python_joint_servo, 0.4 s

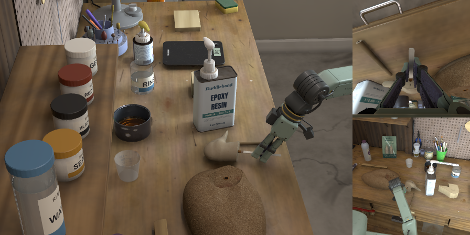R joints 97 93 -70 127 -92 84 -131, 634 -211 934, 44 -5 -90, 27 96 8, 8. Torso joints 611. Base. Camera 952 1031 1980, -5 -80 -59, -100 7 0
arm.servo_j([1.686, 1.618, -1.221, 2.225, -1.600, 1.458, -2.293])
arm.gripper.move(0.008)
torso.move(0.611)
base.move(0.000, 0.000, 0.000)

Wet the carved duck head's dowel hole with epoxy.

arm.servo_j([1.680, 1.621, -1.221, 2.206, -1.598, 1.458, -2.306])
arm.gripper.move(0.000)
